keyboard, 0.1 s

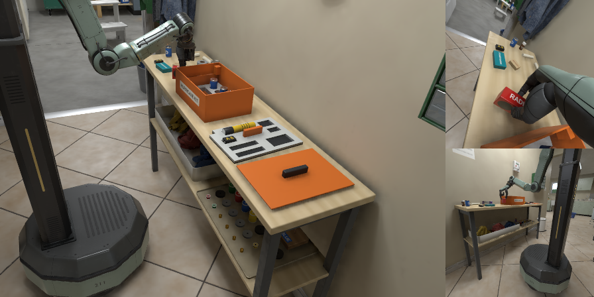R -148 586 1558, 0 100 0, 7 0 100, 15, tips 19 33 149, 21 80 150, 8 53 77, -13 50 69. Base. Camera 1471, 3 55 83, 100 -6 0

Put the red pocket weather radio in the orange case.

> d1 r25 s1 x15 ring 0 1 -1
